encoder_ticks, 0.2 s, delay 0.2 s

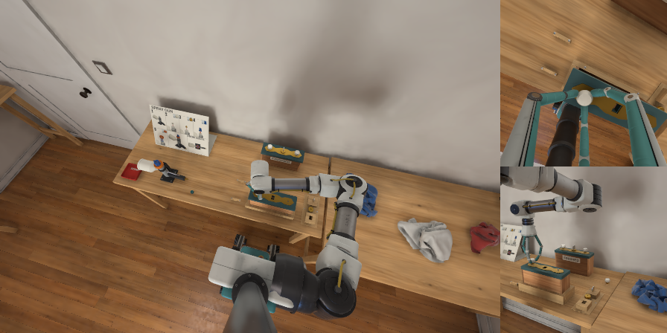R joints 75 18 -102 118 70 -83 -164, 401 71 181, 0 0 -100, -6 -100 0, 27, tips 0 -17 198, 17 12 199, -17 12 199. Torso joints 521. Base. Camera 36 11 1246, 43 12 -89, 27 -96 0
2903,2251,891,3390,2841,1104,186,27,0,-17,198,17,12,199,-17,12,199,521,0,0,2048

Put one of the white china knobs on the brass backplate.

2903,2258,890,3390,2838,1106,181,12,0,-3,194,-10,-1,188,11,-2,188,521,0,0,2048
